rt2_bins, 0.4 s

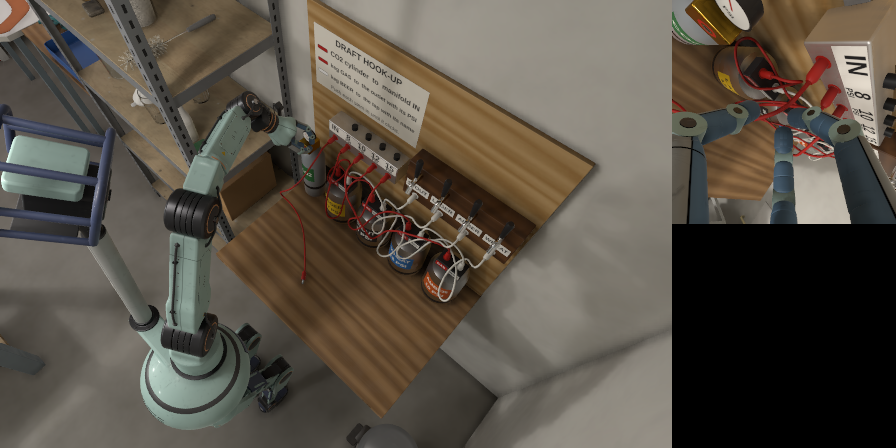R 583 147 409, 53 -38 -76, 17 -83 53, 21, tips 0 -33 146, 12 6 147, -9 5 147. Base. Camera 4 -505 1444, 36 33 -87, 68 -74 0

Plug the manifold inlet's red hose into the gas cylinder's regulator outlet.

0 99 147 96 112 187 211 219 128 128 128 128 128 128 128 128 128 128 128 128
